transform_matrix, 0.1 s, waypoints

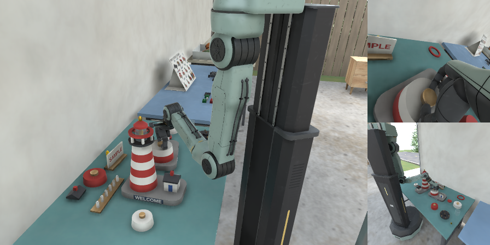R 187 -478 94, 0 0 -100, 4 -100 0, 22, tips 23 28 130, 24 83 130, 8 54 76, -14 52 67. Base. Camera 475 758 810, -28 -86 -42, -95 30 1
matrix: 0.999 0.040 0.001 0.187 0.040 -0.999 0.003 -0.478 0.001 -0.003 -1.000 0.094; gripper: 0.022; thumb: 0.023 0.028 0.130; index: 0.024 0.083 0.130; middle: 0.008 0.054 0.076; ring: -0.014 0.052 0.067
base: 0.000 0.000 0.000

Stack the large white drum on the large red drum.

matrix: 0.999 0.041 0.005 0.187 0.041 -0.999 -0.012 -0.478 0.004 0.012 -1.000 0.095; gripper: 0.033; thumb: 0.020 0.019 0.132; index: 0.022 0.092 0.131; middle: 0.008 0.053 0.082; ring: -0.014 0.050 0.072
